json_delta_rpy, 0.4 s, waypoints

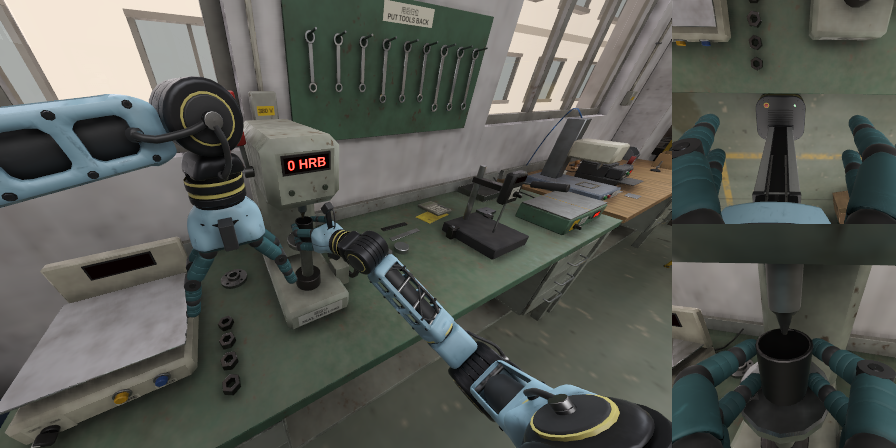R 637 -202 276, 94 26 -21, 27 -96 1, 43, tips 19 -29 131, 19 30 131, -19 30 131, -19 -29 131. L 411 -29 359, 0 0 -100, 0 -100 0, 112, tips 19 66 131, 19 -66 131, -19 -66 131, -19 66 131. Camera 135 -42 602, 77 -39 -51, -45 -89 0

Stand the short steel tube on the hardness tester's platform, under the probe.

{"right": {"position": {"x": 3.9, "y": 1.3, "z": -2.7}, "grip": 0.24, "thumb": {"thumb_x": 0.0, "thumb_y": 4.7, "thumb_z": -0.7}, "index": {"index_x": 0.0, "index_y": -7.0, "index_z": -1.0}, "middle": {"middle_x": 0.0, "middle_y": -8.0, "middle_z": -1.2}, "ring": {"ring_x": 0.0, "ring_y": 7.9, "ring_z": -1.3}}, "left": {"position": {"x": -0.2, "y": 0.1, "z": 0.1}, "rotation": {"roll": -0.1, "pitch": -0.1, "yaw": 0.0}}}
